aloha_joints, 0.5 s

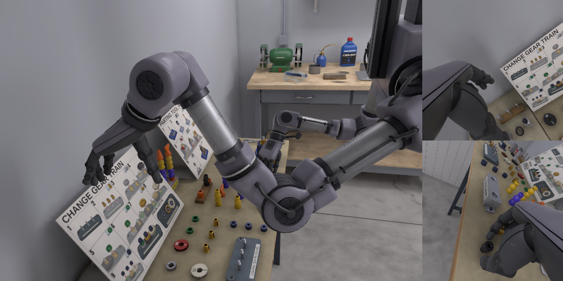R joints -5 19 109 51 -83 -58, 390 -264 22, 0 0 -100, 40 91 0, 16, tips 15 25 124, 22 68 125, 5 43 75, -11 40 66, -27 38 59. L joints 54 27 96 28 -113 3, 593 425 437, 0 0 -100, -100 0 0, 96, tips 15 12 123, 26 -105 124, 5 -106 125, -16 -106 122, -40 -102 103. Torso joints 649. Base. Camera 272 868 759, 28 -85 -45, -96 -28 -8
[0.944, 0.470, 1.681, 0.488, -1.967, 0.054, 1.00, 0.015, 0.012, 0.123, 0.026, -0.105, 0.124, 0.005, -0.106, 0.125, -0.016, -0.106, 0.122, -0.040, -0.102, 0.103, -0.088, 0.340, 1.911, 0.896, -1.457, -1.007, 0.16, 0.015, 0.025, 0.124, 0.022, 0.068, 0.125, 0.005, 0.043, 0.075, -0.011, 0.040, 0.066, -0.027, 0.038, 0.059, 0.649, 0.000, 0.000, 0.000]

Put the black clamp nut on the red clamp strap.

[0.944, 0.470, 1.681, 0.489, -1.967, 0.054, 1.00, 0.015, 0.012, 0.123, 0.026, -0.105, 0.124, 0.005, -0.106, 0.125, -0.016, -0.106, 0.122, -0.040, -0.102, 0.103, -0.089, 0.341, 1.910, 0.895, -1.454, -1.008, 0.09, 0.015, 0.030, 0.124, 0.022, 0.064, 0.125, 0.005, 0.043, 0.074, -0.012, 0.040, 0.065, -0.027, 0.037, 0.059, 0.649, 0.000, 0.000, 0.000]
